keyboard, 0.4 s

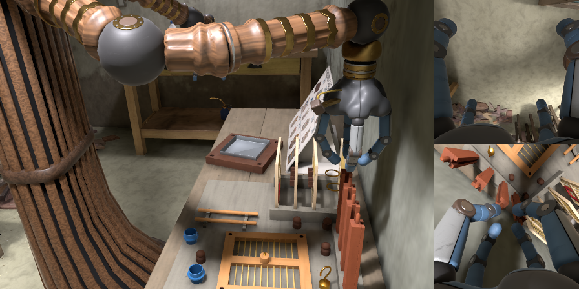R 258 396 709, -1 100 1, 21 -1 98, 33, tips 0 -27 179, 27 0 179, 0 26 179, -27 0 179. L -72 567 2071, 0 100 0, 62 0 -79, 195, tips 0 110 179, 110 0 179, 0 -110 179, -110 0 179. Camera 673, -3 44 90, 100 7 0

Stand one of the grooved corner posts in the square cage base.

R> d4 f10 s6 q1
